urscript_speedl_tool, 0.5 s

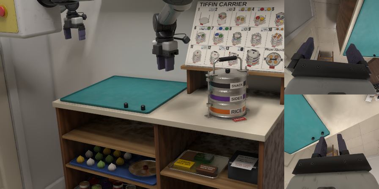R 74 349 1484, 1 100 0, 63 0 -77, 33. L -371 293 2042, 0 100 0, 80 0 -60, 94. Base. Camera 532, -2 29 96, 100 5 0

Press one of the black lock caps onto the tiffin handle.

speedl(in_tool([-0.114, -0.177, 0.099, 0.00, 0.00, -0.30]), a=5) # right
rq_move(167) # right
speedl(in_tool([0.000, 0.000, 0.000, 0.00, 0.00, 0.00]), a=5) # left
rq_move(0) # left
set_base([0.000, 0.000, 0.000])
